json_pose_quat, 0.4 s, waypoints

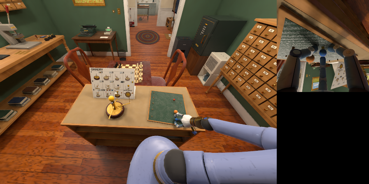R 380 -140 32, 47 35 -81, -19 94 30, 32, tips 0 -24 147, 21 12 146, -21 12 146. Base. Camera 19 155 740, 68 4 -74, 6 -100 0
{"arm": {"position": [0.380, -0.140, 0.032], "rotation": [0.257, -0.052, 0.950, 0.171], "gripper": 0.032, "thumb": [0.000, -0.024, 0.147], "index": [0.021, 0.012, 0.146], "middle": [-0.021, 0.012, 0.146]}, "base": [0.000, 0.000, 0.000]}

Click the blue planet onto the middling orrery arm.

{"arm": {"gripper": 0.021, "thumb": [0.000, -0.017, 0.147], "index": [0.016, 0.009, 0.146], "middle": [-0.016, 0.009, 0.146]}}
